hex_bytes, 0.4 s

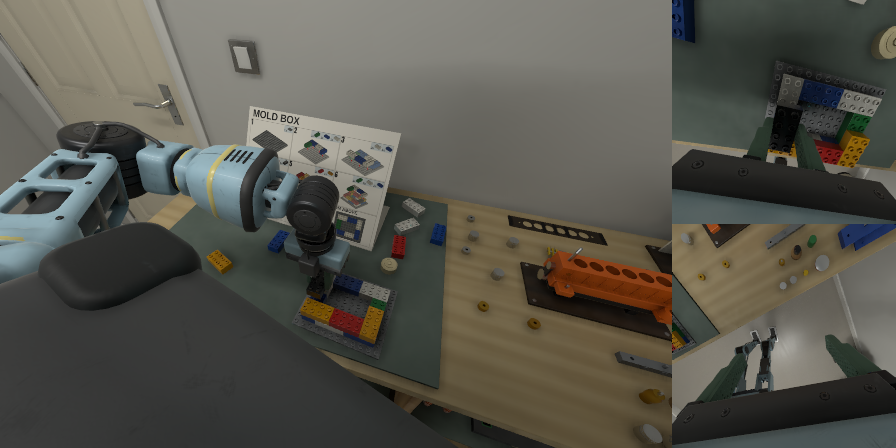R 445 233 -3, 0 100 0, 84 0 -54, 110. L -35 480 314, 0 100 1, 93 0 -38, 30. Base. Head 33 45. Camera 565, 0 71 71, 100 0 0

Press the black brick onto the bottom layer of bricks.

8008008008008008000008018018D07FE829801FF6800800800800800
